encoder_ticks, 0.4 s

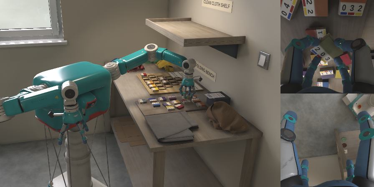R joints 87 81 -56 112 108 -102 -35, 419 -318 956, 0 1 -100, 0 100 1, 126, tips 0 -73 123, 72 0 123, 0 72 123, -72 0 123. L joints 99 96 -101 81 -71 81 10, 453 580 875, 1 0 -100, 99 16 1, 41, tips 0 27 123, 27 0 123, 0 -28 123, -28 0 123. Torso joints 297. Base. Camera 1366 -1002 1623, -59 71 -38, 77 64 1
3037,2965,1417,3324,3277,888,1645,126,0,-73,123,72,0,123,0,72,123,-72,0,123,3179,3137,894,2967,1245,2971,2166,41,0,27,123,27,0,123,0,-28,123,-28,0,123,297,0,0,2048

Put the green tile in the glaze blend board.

3037,2965,1417,3324,3277,888,1645,126,0,-73,123,72,0,123,0,72,123,-72,0,123,3155,3298,898,3038,1229,2981,2251,27,0,16,119,13,0,117,0,-12,118,-13,0,118,297,0,0,2048
